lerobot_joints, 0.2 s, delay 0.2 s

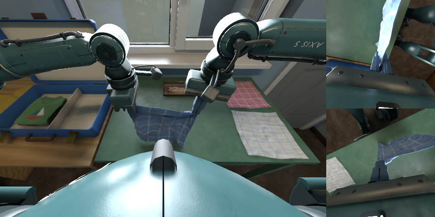R joints 107 42 -93 125 -74 84 92, 341 -105 982, -1 11 -99, 17 98 10, 2. L joints 93 37 -82 123 98 -95 -2, 343 97 963, -1 -2 -100, -100 -1 1, 8. Torso joints 342. Base. Head 0 50. Camera 106 0 1265, 65 0 -76, 0 -100 0
{"right_j1.pos": 106.6, "right_j2.pos": 42.0, "right_j3.pos": -93.1, "right_j4.pos": 124.7, "right_j5.pos": -73.8, "right_j6.pos": 83.6, "right_j7.pos": 91.9, "right_grip.pos": 2, "left_j1.pos": 93.3, "left_j2.pos": 36.5, "left_j3.pos": -82.4, "left_j4.pos": 123.0, "left_j5.pos": 98.0, "left_j6.pos": -95.4, "left_j7.pos": -2.1, "left_grip.pos": 7, "t1.pos": 341.6, "forward.pos": 0.0, "left.pos": 0.0, "turn_left.pos": 0.0, "pan.pos": 0.1, "tilt.pos": 49.8}

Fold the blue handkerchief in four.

{"right_j1.pos": 103.6, "right_j2.pos": 39.3, "right_j3.pos": -94.8, "right_j4.pos": 114.3, "right_j5.pos": -76.8, "right_j6.pos": 83.7, "right_j7.pos": 84.0, "right_grip.pos": 0, "left_j1.pos": 92.2, "left_j2.pos": 35.4, "left_j3.pos": -84.6, "left_j4.pos": 113.3, "left_j5.pos": 95.2, "left_j6.pos": -93.8, "left_j7.pos": -11.0, "left_grip.pos": 5, "t1.pos": 342.4, "forward.pos": 0.0, "left.pos": 0.0, "turn_left.pos": 0.0, "pan.pos": 0.1, "tilt.pos": 49.8}
